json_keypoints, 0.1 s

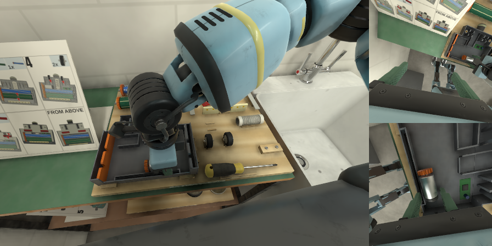R 360 -3 50, -1 0 -100, 100 -5 -1, 47. L 357 278 311, 0 0 -100, 0 -100 0, 110. Base. Head -12 52. Camera 199 -16 411, 60 -13 -79, -21 -98 0
{"right": {"points": [360.7, -3.3, 169.8, 326.7, -1.5, 49.9, 393.4, -4.8, 49.6]}, "left": {"points": [357.5, 278.2, 430.9, 357.4, 213.2, 310.9, 357.4, 343.2, 310.9]}, "base": [0.0, 0.0, 0.000], "head": [-0.210, 0.907]}

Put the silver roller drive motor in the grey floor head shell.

{"right": {"points": [360.5, -3.3, 168.8, 339.6, -2.1, 48.9, 380.5, -4.2, 48.7]}, "left": {"points": [357.5, 278.4, 430.7, 357.4, 213.4, 310.7, 357.4, 343.4, 310.7]}, "base": [-0.2, -0.1, 0.000]}
